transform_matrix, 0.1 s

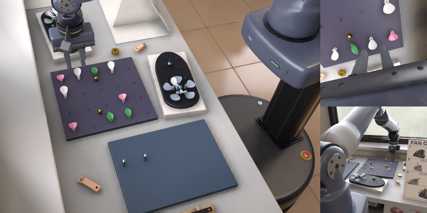R 668 -188 57, 0 0 -100, 99 -15 0, 28. Base. Camera 863 580 815, -35 -53 -77, -88 47 7
matrix: 0.155 0.988 0.002 0.668 0.988 -0.155 0.000 -0.188 0.000 0.002 -1.000 0.057; gripper: 0.028
base: 0.000 0.000 0.000

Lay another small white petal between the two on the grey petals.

matrix: 0.150 0.989 0.002 0.668 0.989 -0.150 0.000 -0.187 0.000 0.002 -1.000 0.054
